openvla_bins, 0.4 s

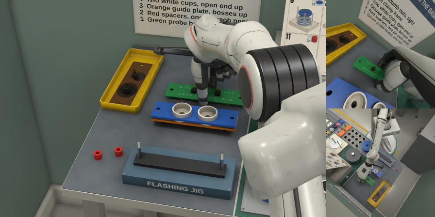R 113 -45 1426, 4 75 66, 22 -65 73, 53, tips 22 29 176, 34 104 178, 9 104 178, -14 57 89, -29 56 81. Base. Camera 892, -3 -77 -63

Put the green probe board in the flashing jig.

128 126 125 128 128 128 72 128 129 128 128 127 128 128 127 128 128 129 125 127 129 126 128 128 128
